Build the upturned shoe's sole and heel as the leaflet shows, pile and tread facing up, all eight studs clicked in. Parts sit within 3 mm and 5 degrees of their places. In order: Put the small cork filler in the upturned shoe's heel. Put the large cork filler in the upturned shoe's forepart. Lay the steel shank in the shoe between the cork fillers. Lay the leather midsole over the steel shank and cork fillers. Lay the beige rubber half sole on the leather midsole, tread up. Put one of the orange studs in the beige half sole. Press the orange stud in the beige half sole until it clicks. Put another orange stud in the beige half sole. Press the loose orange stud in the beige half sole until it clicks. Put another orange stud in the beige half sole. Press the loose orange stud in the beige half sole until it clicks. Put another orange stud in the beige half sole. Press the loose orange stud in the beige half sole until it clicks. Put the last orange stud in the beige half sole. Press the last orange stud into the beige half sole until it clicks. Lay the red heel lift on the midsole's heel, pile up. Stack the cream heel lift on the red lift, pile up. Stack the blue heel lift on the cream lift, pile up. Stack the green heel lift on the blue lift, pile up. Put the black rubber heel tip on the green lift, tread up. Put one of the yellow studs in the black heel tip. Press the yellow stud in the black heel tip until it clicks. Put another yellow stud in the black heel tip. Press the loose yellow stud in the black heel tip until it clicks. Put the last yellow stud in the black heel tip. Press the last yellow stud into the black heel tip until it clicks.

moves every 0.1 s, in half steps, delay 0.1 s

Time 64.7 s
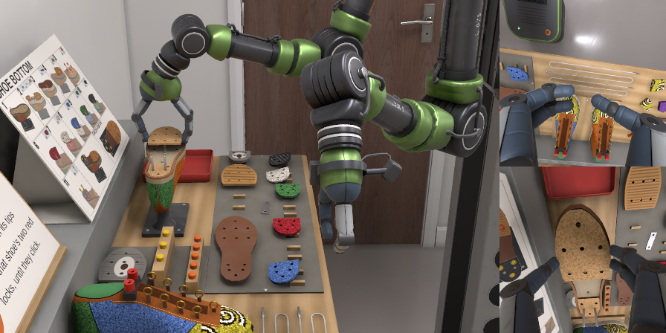C524 R450632597500600501600500501071t500457645i512545647m488546647e548593623 L530620458500600501504500400022t500520630i512481631m488481631e587600527

hold
hold
hold
hold
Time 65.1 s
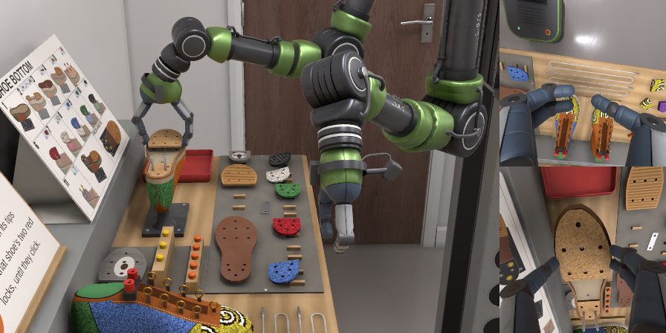C524 R450633597500600501600500501071t500457645i512545647m488546647e548593624 L530620458500600500504500400022t500520630i512481631m488481631e587600527

Rt500512499i500490500m500490500 L494506531501510499500
Rt500501500i500500501m500500501 L483514563503522497500
Rt500498500i500501500m500501500 L471524600504536496500
R503494503t500497500i500502500m500502500 L465530622506544494500
R507472504500504500500t500496500i500503500m500503500 L462532634506548494500
